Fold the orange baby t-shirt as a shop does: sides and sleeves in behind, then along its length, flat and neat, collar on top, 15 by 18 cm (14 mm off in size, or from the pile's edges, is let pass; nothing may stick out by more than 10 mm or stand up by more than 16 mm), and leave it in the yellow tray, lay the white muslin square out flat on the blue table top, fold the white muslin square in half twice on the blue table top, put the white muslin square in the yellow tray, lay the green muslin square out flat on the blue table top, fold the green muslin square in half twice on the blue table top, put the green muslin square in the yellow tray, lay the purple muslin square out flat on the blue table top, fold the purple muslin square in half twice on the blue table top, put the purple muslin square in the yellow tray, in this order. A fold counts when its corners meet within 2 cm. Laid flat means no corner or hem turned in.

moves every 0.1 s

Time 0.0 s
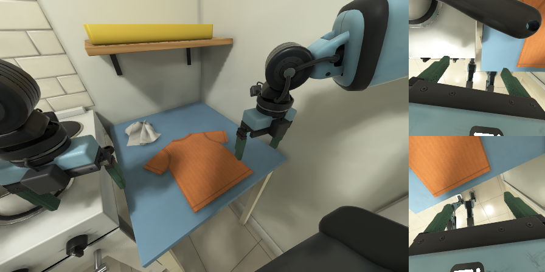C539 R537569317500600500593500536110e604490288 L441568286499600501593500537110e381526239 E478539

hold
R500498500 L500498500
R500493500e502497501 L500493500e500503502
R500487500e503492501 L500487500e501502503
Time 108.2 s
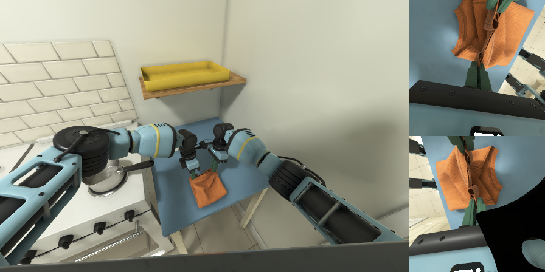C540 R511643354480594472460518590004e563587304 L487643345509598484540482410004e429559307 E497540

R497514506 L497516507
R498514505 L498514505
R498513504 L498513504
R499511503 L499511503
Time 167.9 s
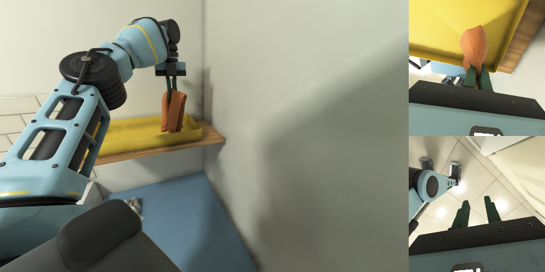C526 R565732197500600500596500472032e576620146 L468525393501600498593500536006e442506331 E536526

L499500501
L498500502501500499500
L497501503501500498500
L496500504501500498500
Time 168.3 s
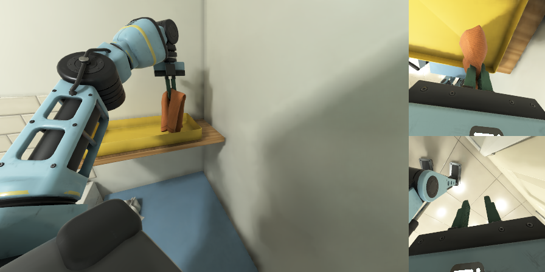C526 R565732197500600500596500472032e576620146 L467525394503600499593498535006e441506331 E536526

L495500505501500498500
L495500505501500498500
L495501505502500497500
L495501505502500497500
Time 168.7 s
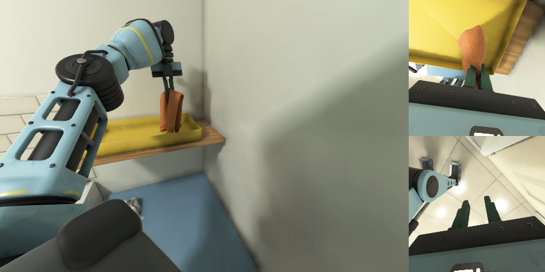C526 R565732197500600500596500472032e575620146 L465525396507600502593493535006e439507331 E536526

L494500505502500497500
L494501506501499498500
L494501506501499498500
L494501506501500497500
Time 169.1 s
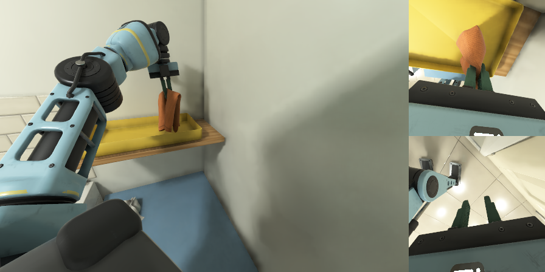C526 R565732197500600500596500472032e575620146 L462525399510599504593489536006e438508332 E536526

L493501506501500497500
L493502506501500497500
L493502507502500498500
L492502507501500498500
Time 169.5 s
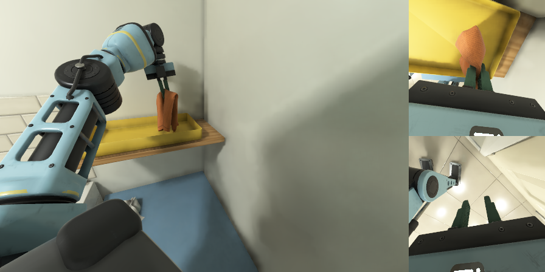C526 R565732197500600500596500472032e576620146 L460526401514599505592485535006e437509333 E536526

L493503505501500498500
L496504503
L498503502
L500504501
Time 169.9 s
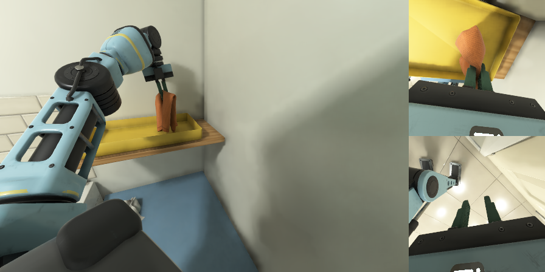C526 R565732197500600500596500472032e576620146 L458528403516599506592483535006e436510333 E536526

L501506500
L500506499
L500505498
L500504498
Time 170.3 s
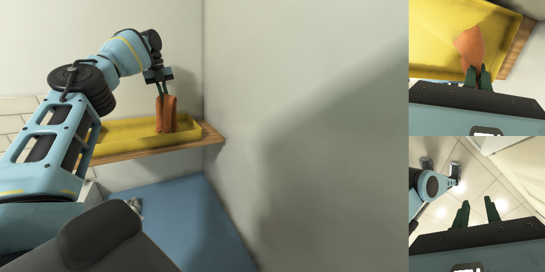C526 R565732197500600500596500472032e576620146 L458530402516599506592483535006e432511333 E536526

L501503499
hold
hold
hold
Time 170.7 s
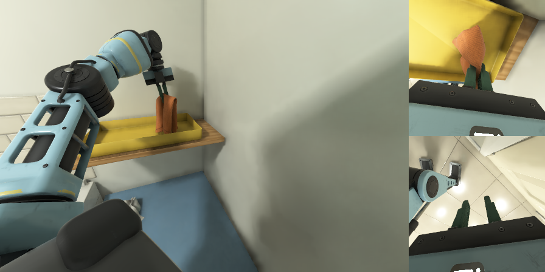C526 R565732197500600500596500472032e575620146 L458530402516599506592483535006e431511333 E536526

hold
hold
hold
hold
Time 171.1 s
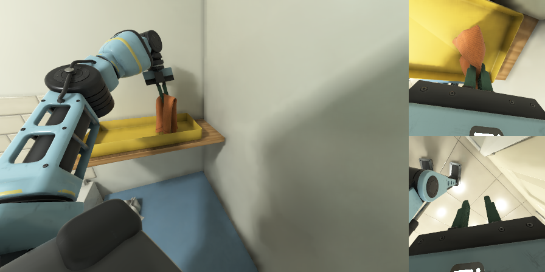C526 R565732197500600500596500472032e576620146 L458530402516599506592483535006e431511333 E536526

hold
hold
hold
hold
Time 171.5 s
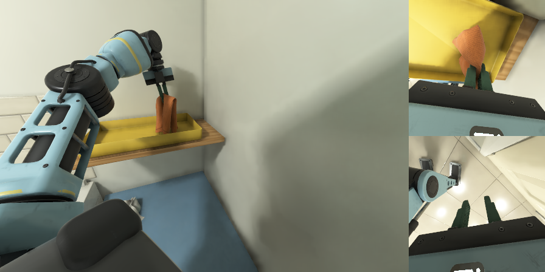C526 R565732197500600500596500472032e576620146 L458530402516599506592483535006e431511333 E536526

hold
hold
hold
L500501499499500499500
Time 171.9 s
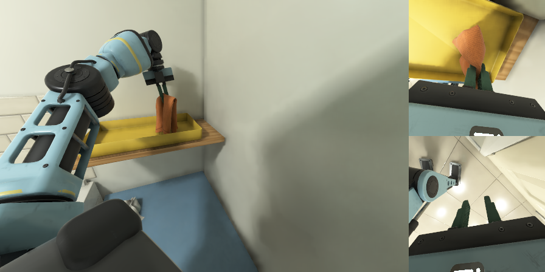C526 R565732197500600500596500472032e576620146 L458530402516599506592483535006e431511333 E536526

L501502497
L502502496498500500500
L502502495498500500500
L503503494498500499500
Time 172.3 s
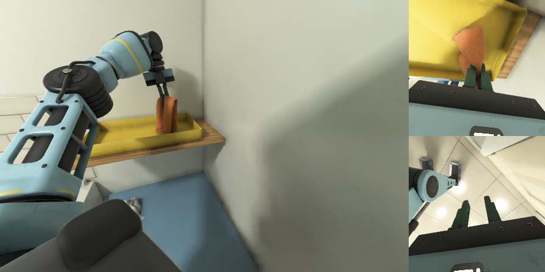C526 R565732197500600500596500472032e575620146 L459532400517599504592483535006e430512333 E536526

L503503493498500499500
L503502492498500499500
L503502492498500499500
L503502492498499499500
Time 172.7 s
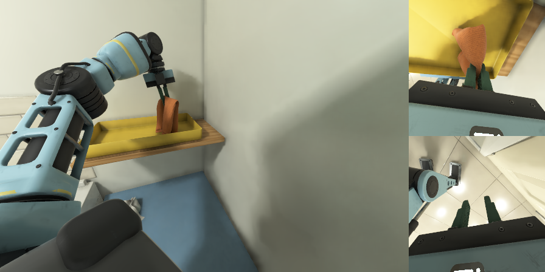C526 R565732197500600500596500472032e576620146 L460532398518598501592483536006e426512332 E536526

L504502492498500499500
L504501492498500499500
L503501492
L502501492
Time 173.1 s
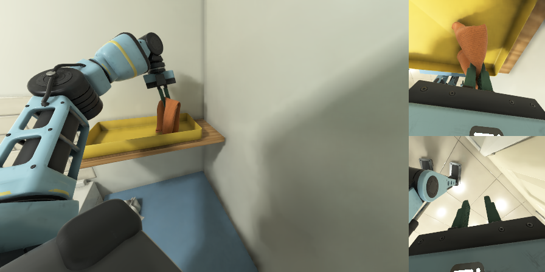C526 R565732197500600500596500472032e575620146 L462533394519598499591483536006e423513332 E536526

L502501493499500500500
L502500495
L502500497
L501500498
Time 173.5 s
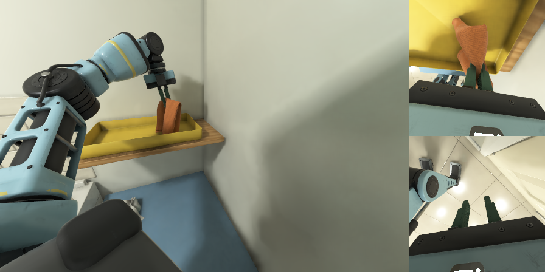C526 R565732197500600500596500472032e575620146 L463533392519598498592483537006e421513331 E536526

hold
hold
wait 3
L499499499
L497499498
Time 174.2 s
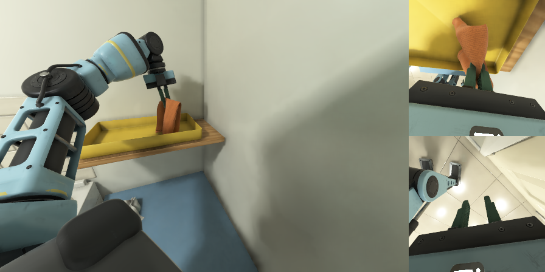C526 R565732197500600500596500472032e575620146 L462533392519598498592483537006e421513331 E536526

L496498498
L495498497
L495498497501500500500
L494498497
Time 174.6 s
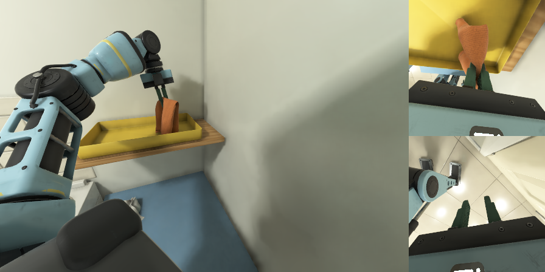C526 R565732197500600500596500472032e575620146 L461533390519598499592483536006e419513330 E536526

L493499497
L492499496
L492499496501500501500e491499496
L491500497e491499496
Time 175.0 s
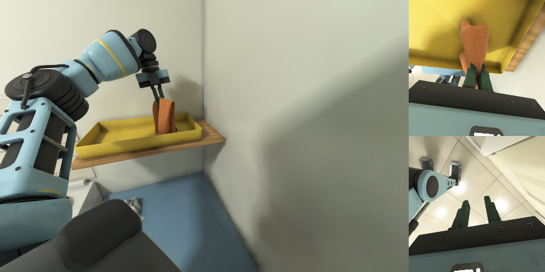C526 R565732197500600500596500472032e576620146 L457532389518598500592483536006e416514329 E536526

L491501497e490501496
L491502497501500500500
L491503497
L491503496
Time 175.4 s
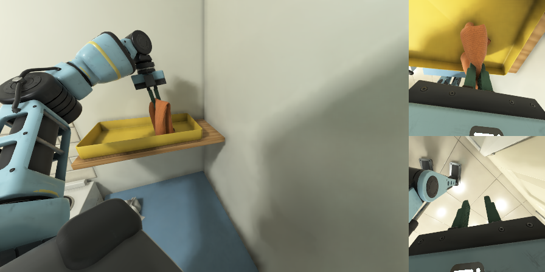C526 R565733197500600500596500472032e576620147 L454533388518598501592483536006e412515328 E536526

L492502496e492509501
L493502497
L493504499
L493502498
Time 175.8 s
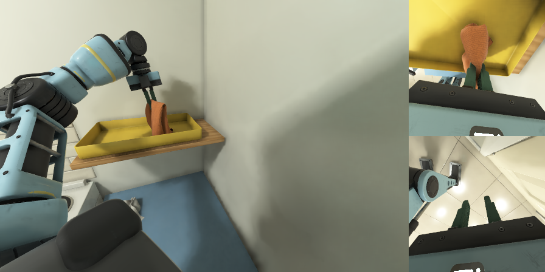C526 R565732197500600500596500472032e575620146 L450534386518598501592482536006e408518327 E536526

L494504498
L495504499
L496503499
L497502499
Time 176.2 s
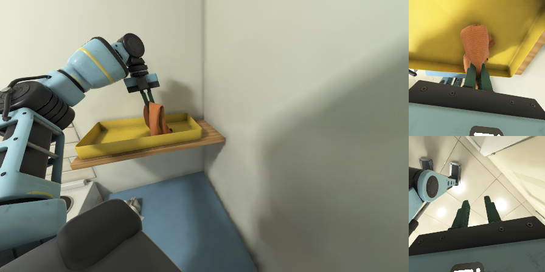C526 R565732197500600500596500472032e576620146 L448536386518598501592483536006e406520326 E536526

hold
hold
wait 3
L498502500
L497504500501500500500
